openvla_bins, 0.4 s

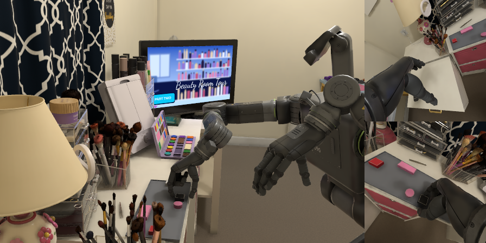R -1 230 1166, -4 100 7, -99 -5 10, 28, tips 15 17 124, 15 77 126, 6 43 74, -10 40 66, -21 39 60. L 217 134 792, -2 96 28, 97 -4 24, 96, tips 15 12 123, 21 -106 124, 4 -106 125, -13 -107 122, -28 -104 102. Camera 568, 3 -96 -28

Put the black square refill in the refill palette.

128 131 129 128 128 128 48 128 132 128 128 122 128 128 128 128 128 128 128 128 127 128 128 128 128 128 128 128 255 128 128 128 128 128 128 128 128 128 128 128 128 128 128 128
